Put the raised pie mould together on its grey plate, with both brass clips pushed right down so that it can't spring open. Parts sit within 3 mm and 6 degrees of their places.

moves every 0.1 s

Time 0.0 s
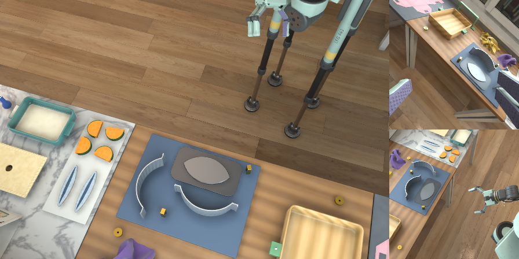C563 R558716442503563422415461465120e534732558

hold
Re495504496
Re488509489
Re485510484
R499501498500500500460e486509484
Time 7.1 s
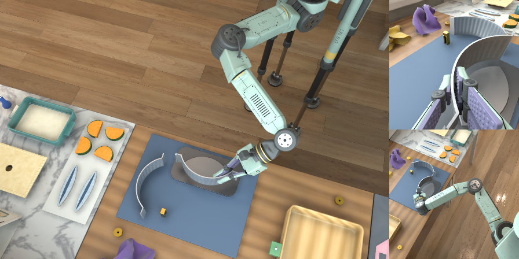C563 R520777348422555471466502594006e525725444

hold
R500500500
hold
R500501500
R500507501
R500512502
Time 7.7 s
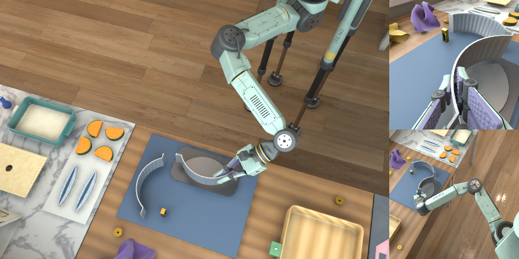C563 R520780349422556471466501594006e525726444

R500512502500499501500
R500509502
R500506502
R500503501
R500501501
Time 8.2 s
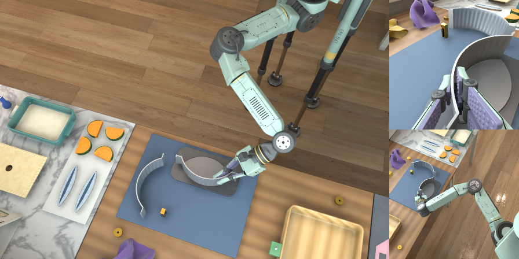C563 R520783349422555470465501594006e525729444

R500501500500501500523
hold
R500500500
hold
hold
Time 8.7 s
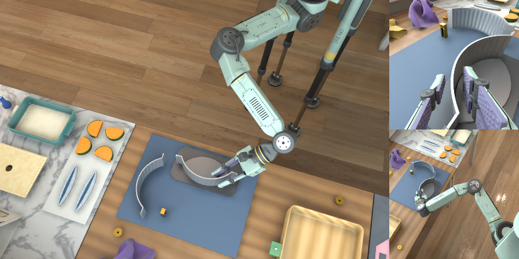C563 R520783349422555471466501594030e525729444

hold
hold
hold
R504492502
R508482503500499500500
R513471505500497500500
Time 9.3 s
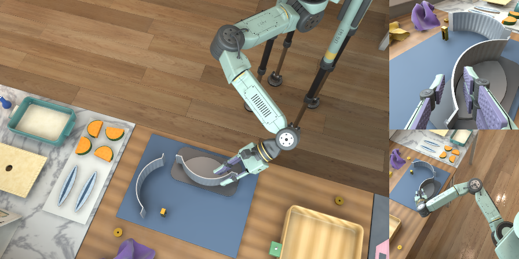C563 R522778350422555470465501594030e525727444

R512467505500494500510e498476512
R494471504501489500500e490478525
R473479503501486500500
R457490502500483500500
R451497500499481500500
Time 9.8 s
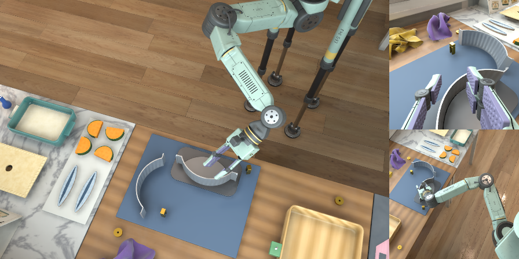C563 R512767352431555453444501583040e518718460

R449500499500479500500
R448500499500478500500
R448500499499478500500e489505542
R449500499499477500500
R450500500500478500500
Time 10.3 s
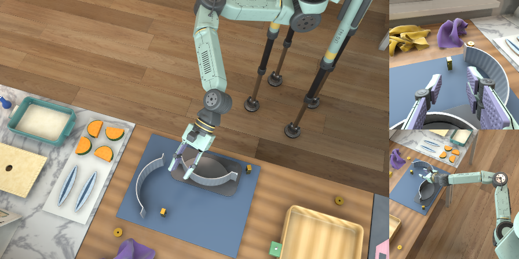C563 R485767351455556430416500554040e511721483

R453501501500480500500
R454502501499482501500
R457502501498485501500
R460504501499488500500
R463506501499490500500
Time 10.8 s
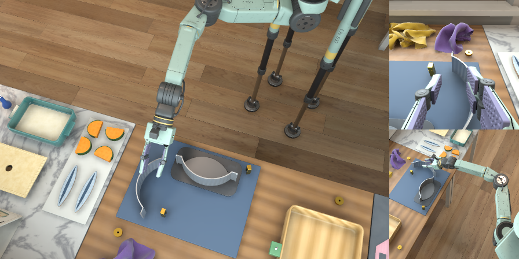C563 R464768352475555420405500530040e509729486

R469508502499491501500
R475507502500494501500
R483504501500496501500
R492501500
R498501500
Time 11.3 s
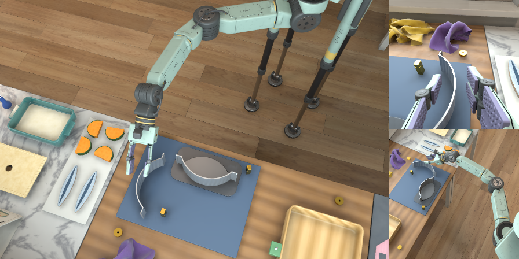C563 R452771352484555418402500519040e509741480

hold
hold
R499509496
R498518492
R498526488
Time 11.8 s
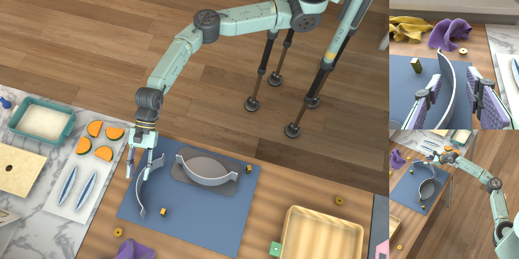C563 R452776350484555418402500519040e509743478

R498527487500501500460
R498523489
R498516493
R499508497
hold
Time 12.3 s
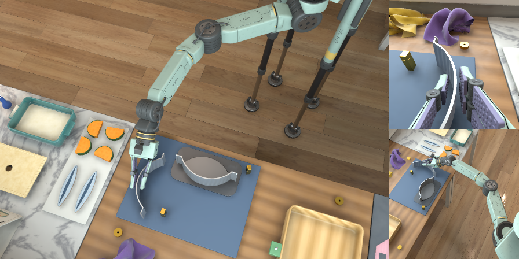C563 R451785346483555418402500520013e511749472

hold
hold
R500490500
R500479500
R500468500
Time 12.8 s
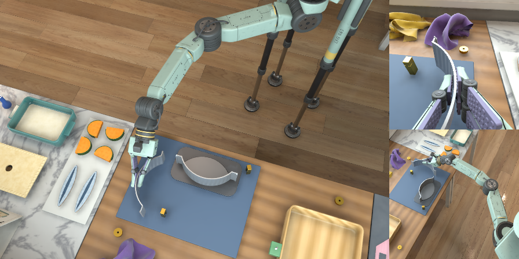C563 R451779346483555418402500520004e510747472

R500466500
R500467500
R500473500
R500484500
R500495500
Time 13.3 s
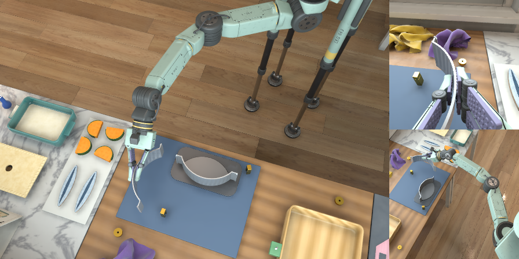C563 R451766346483555418402500520004e510739472

hold
hold
R510495507500503500500
R521490513500507500500
R528487517500510500500e499453533
R530488518501512500500e507440527
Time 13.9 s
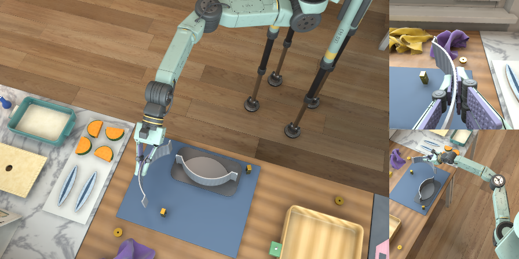C563 R458763350475554420404499530004e509728483

R531490520501514499500e511444521
R530490519501515498500e510463516
R528490517501515499500e505483514
R528489518500517499500e500498512
R533486521500522499500e497507506
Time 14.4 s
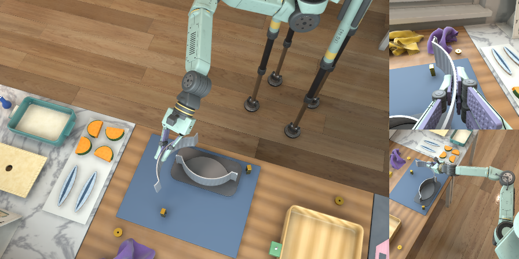C563 R473758360456555429415499552004e513711492

R537482524500527500500e497509496
R539481525500529501500e498508484
R538482525500529500500e502500473
R540482527500531500500e506494464
R540483527501530500500e510489459
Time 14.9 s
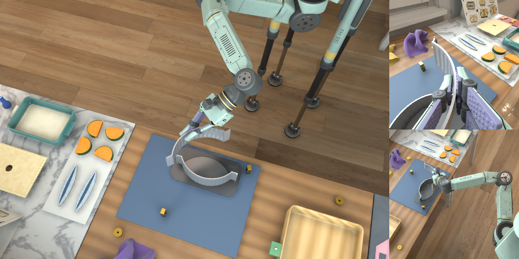C563 R495748375425554462454499589004e513712484

R542488527501530499500
R540496523501530499500
R529519512501529499500
R514541499502526499500e516512448
R503551491502522499500e518511453
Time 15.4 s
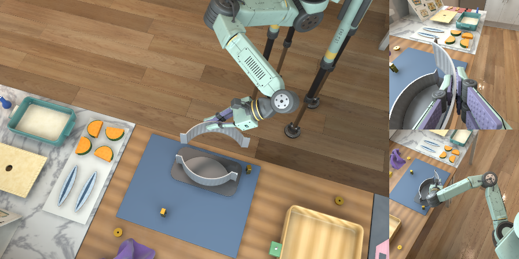C563 R512754383416554504504498600004e521711460

R499548488501518500500e517513459
R498542489500512499500e514509470
R498536491499506499500e512502480
R498527493e510498487
R499519494
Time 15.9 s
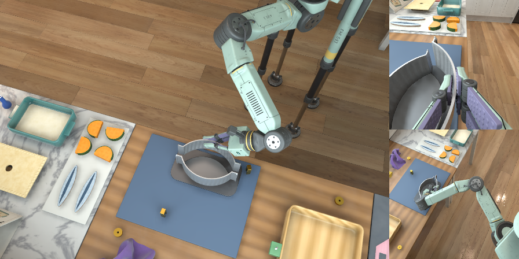C563 R510775378418554521524498597004e528714444

R500510497
hold
hold
R500500499
R499505496
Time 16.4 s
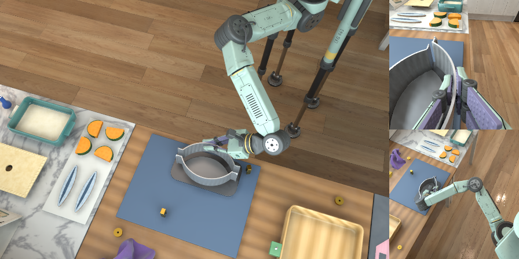C563 R510778377419555521524498597004e529715444

R498510494
R498511494
R499508495
R499505497
R499503498
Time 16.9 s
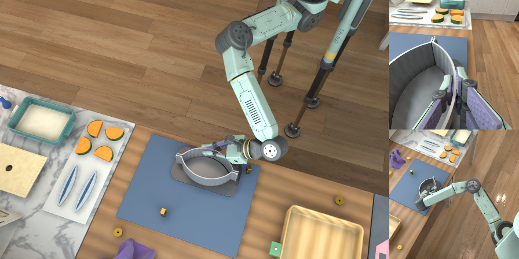C563 R509783374419555521524498597004e529719441

hold
R500500500500500500524
R501500500
hold
hold
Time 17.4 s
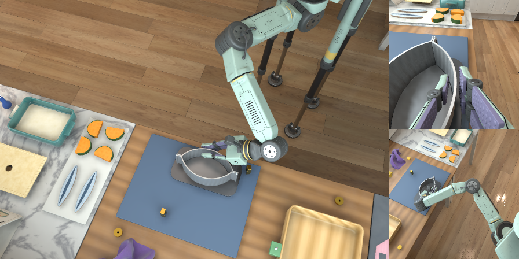C563 R509783374419554521524498597019e529719441

hold
hold
hold
hold
R504491499
R510482497
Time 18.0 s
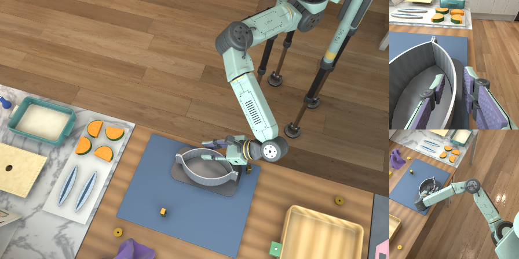C563 R510782374419555521524498597030e530718441

R520476494500497499500
R529475491499493498516
R540479488499490496500
R546489487499487495500
R548497486499486494500
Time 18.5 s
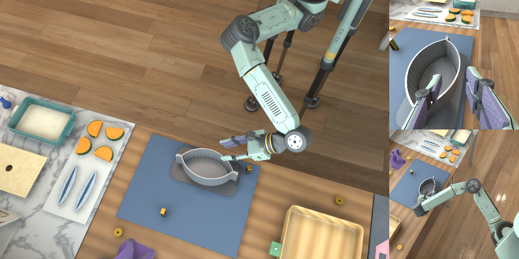C563 R525771369419558511512499599039e534711439

R548502486499486494500
R542506487499488495500
R536507489500491496500
R528507492500494497500
R521507494500496498500
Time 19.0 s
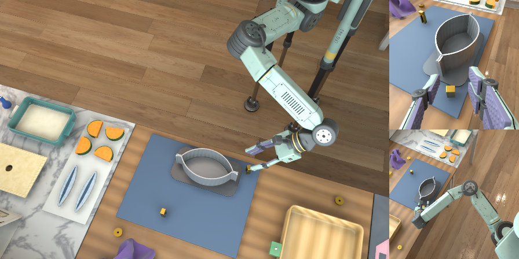C563 R549773362425565492489500599046e538712434

R511504497
hold
hold
R497506499
R494512499
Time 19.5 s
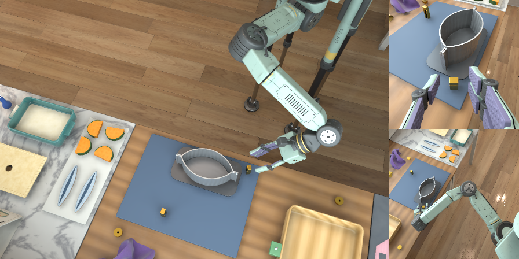C563 R551775361425566491488500599046e539713433

R491519499
R490522499
R490521498
R490519499499500500460
R493514499499500500460
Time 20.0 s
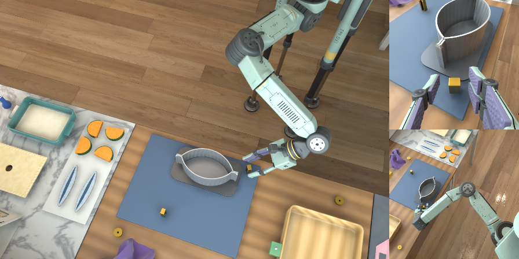C563 R546786361425566491488500599046e537719433

R495510499500500500460
R498505500500500500460
hold
hold
hold
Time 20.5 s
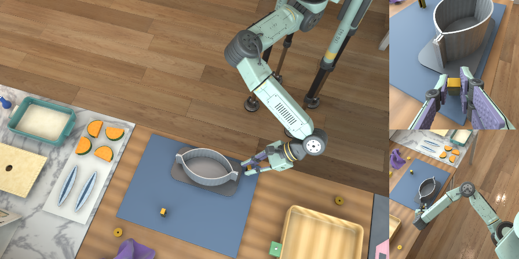C563 R545789360425566491488500599018e536720433

hold
hold
R500491500
R500482500
R500475500
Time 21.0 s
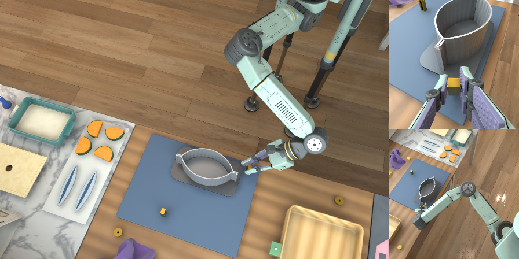C563 R545785360425566490488501599018e536718433

R500473500
R500474500
R500477500
R500486500
hold
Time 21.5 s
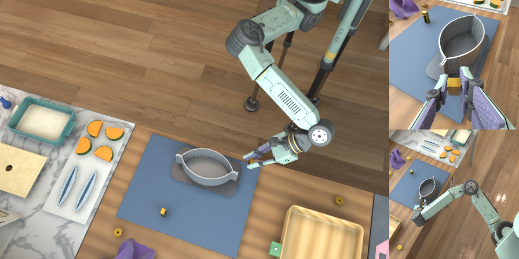C563 R545773361425566490488501599018e537712436

hold
hold
R492493494501509500500
R483487488501518500500
R479485486501524500500
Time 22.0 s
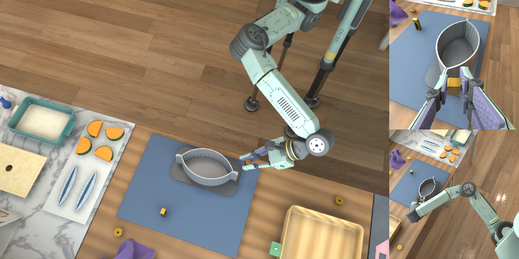C563 R540769357425566505506499600018e540713432

R480487487500525501500e526505476
R484494489500520501500e526502479
R488501491500513501500e519503486
R493502495e508504493
R498501499499501500500e500501499
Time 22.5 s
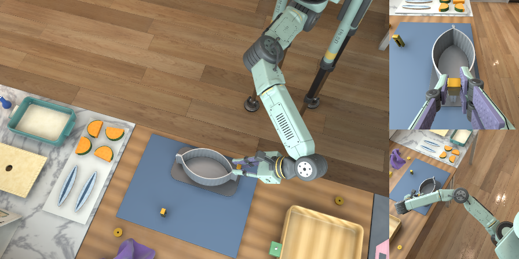C563 R534768353429566525532499595018e550716423

R500500500
R500499500500500500500
R500500500
hold
R500503499
R500507498500501500500
